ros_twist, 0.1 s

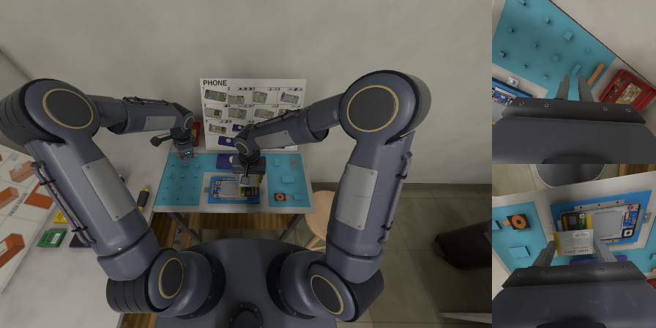R 389 -11 828, 0 -1 -100, 5 100 -1, 74. L 488 252 828, 0 20 -98, 88 46 10, 17. Base. Head 0 56. Camera 44 1 1444, 56 0 -83, 0 -100 0

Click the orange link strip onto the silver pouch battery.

right_twist: {linear: {x: -0.049, y: 0.190, z: -0.051}, angular: {x: -0.02, y: 0.02, z: 0.05}}
right_gripper: {position: 0.068}
left_twist: {linear: {x: 0.066, y: 0.092, z: 0.006}, angular: {x: 0.13, y: 0.20, z: -0.59}}
left_gripper: {position: 0.017}
cmd_vel: {linear: {x: 0.000, y: 0.000}, angular: {z: 0.00}}
head: {pan: 0.00, tilt: 0.00}
